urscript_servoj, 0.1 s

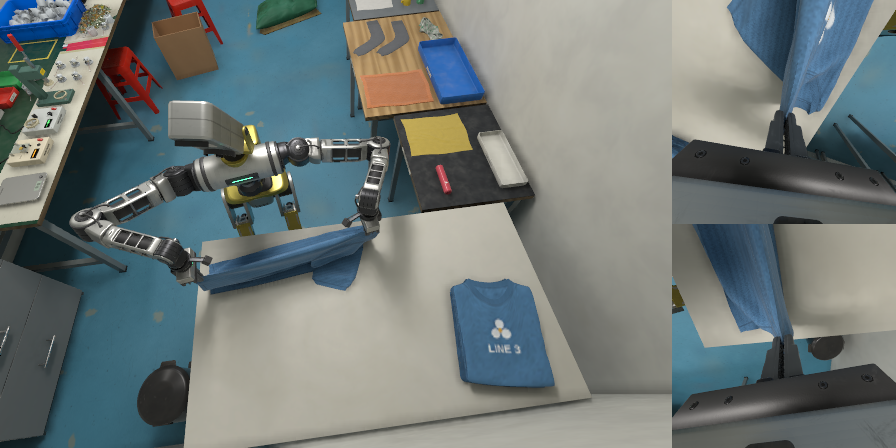R joints 116 60 -107 121 -78 87 -31, 376 -231 942, 4 1 -100, 100 0 4, 4. L joints 65 80 -49 111 -89 105 -60, 373 390 942, 4 0 -100, -100 -1 -4, 4. Torso joints 330. Base. Camera 868 181 1981, -47 9 -88, 27 96 -4
servoj([2.0305, 1.0394, -1.8661, 2.1073, -1.3539, 1.5195, -0.5378]) # right
rq_move(246) # right
servoj([1.1286, 1.3924, -0.8506, 1.9444, -1.5552, 1.8305, -1.0390]) # left
rq_move(246) # left
set_torso([0.330])
set_base([0.000, 0.000, 0.0000])

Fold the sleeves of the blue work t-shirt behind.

servoj([1.9834, 0.9947, -1.8859, 2.0354, -1.3796, 1.4924, -0.5697]) # right
rq_move(255) # right
servoj([1.0924, 1.3245, -0.8464, 1.8769, -1.6163, 1.8302, -1.0606]) # left
rq_move(255) # left
set_torso([0.331])
